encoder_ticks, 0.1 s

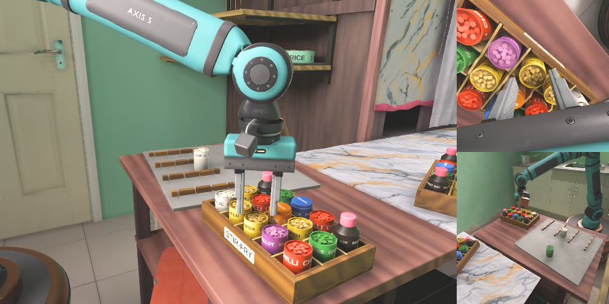R joints 40 15 98 0 67 -97, 613 -465 88, 0 0 -100, -83 55 0, 46. Camera 332 -891 347, 44 84 -31, 89 -46 2
2504,2216,3161,2048,2813,949,46

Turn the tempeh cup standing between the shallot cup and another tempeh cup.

2504,2222,3175,2049,2792,949,46
